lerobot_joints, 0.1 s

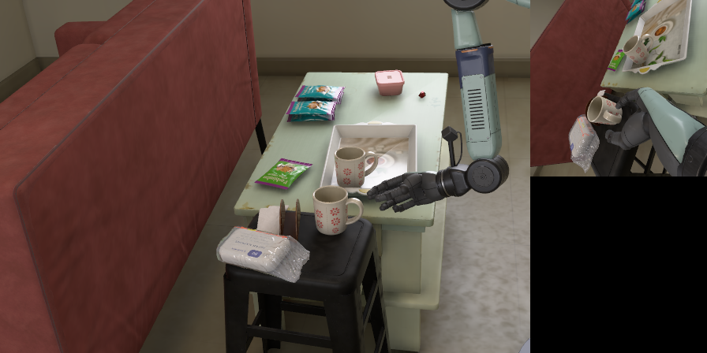R joints 7 85 18 105 11 -79 82, 563 69 581, 86 46 -23, 37 -86 -36, 69, tips 19 20 125, 21 84 126, 4 124 122, -12 50 118, -19 39 93. Camera 390 1440 1409, 26 -84 -48, -96 -25 -9
{"j1.pos": 6.9, "j2.pos": 85.5, "j3.pos": 17.9, "j4.pos": 105.2, "j5.pos": 10.7, "j6.pos": -79.3, "j7.pos": 82.2, "grip.pos": 72, "thumb_x.pos": 18.8, "thumb_y.pos": 19.9, "thumb_z.pos": 124.9, "index_x.pos": 21.4, "index_y.pos": 83.6, "index_z.pos": 125.9, "middle_x.pos": 3.8, "middle_y.pos": 123.8, "middle_z.pos": 122.1, "ring_x.pos": -12.1, "ring_y.pos": 49.5, "ring_z.pos": 118.0, "little_x.pos": -19.5, "little_y.pos": 39.0, "little_z.pos": 93.4}

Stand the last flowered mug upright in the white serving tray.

{"j1.pos": 6.6, "j2.pos": 85.9, "j3.pos": 18.0, "j4.pos": 103.5, "j5.pos": 11.0, "j6.pos": -78.2, "j7.pos": 81.9, "grip.pos": 71, "thumb_x.pos": 18.9, "thumb_y.pos": 19.5, "thumb_z.pos": 124.9, "index_x.pos": 21.4, "index_y.pos": 83.1, "index_z.pos": 125.5, "middle_x.pos": 3.9, "middle_y.pos": 123.7, "middle_z.pos": 122.1, "ring_x.pos": -11.9, "ring_y.pos": 49.4, "ring_z.pos": 117.6, "little_x.pos": -20.0, "little_y.pos": 38.7, "little_z.pos": 93.5}
